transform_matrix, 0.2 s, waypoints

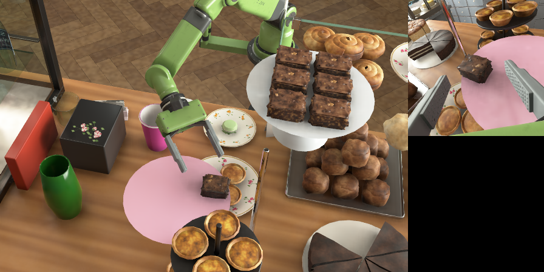R 588 -111 154, 69 61 -39, 66 -75 0, 87. Camera 1327 29 1094, -65 -12 -75, -21 98 3
matrix: 0.295 0.662 0.689 0.588 0.260 -0.750 0.609 -0.111 0.920 0.000 -0.393 0.154; gripper: 0.087

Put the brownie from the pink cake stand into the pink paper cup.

matrix: 0.295 0.662 0.689 0.591 0.260 -0.750 0.609 -0.109 0.919 0.000 -0.393 0.149
